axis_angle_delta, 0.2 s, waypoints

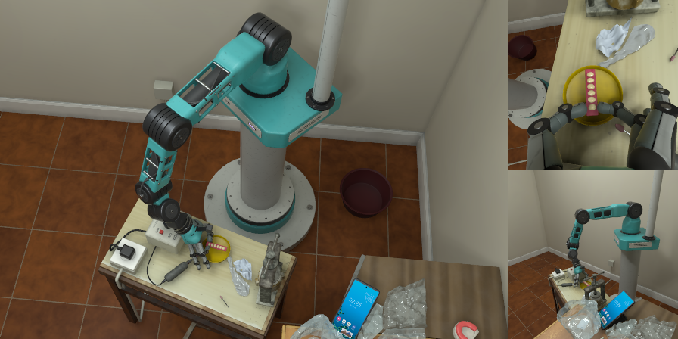R 419 227 601, -34 48 -81, 80 60 2, 11, tips 0 -15 107, 19 75 116, 0 11 109, -19 76 116. Camera 839 884 2391, -34 -38 -86, -77 64 2

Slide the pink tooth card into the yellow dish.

position: 0.0 0.0 -1.2; rotation: -0.96 -0.21 -0.18 0.4; gripper: 0.0; thumb: 0.0 0.2 -0.1; index: 0.0 0.0 0.0; middle: 0.0 -0.3 -0.2; ring: 0.0 -0.1 0.0
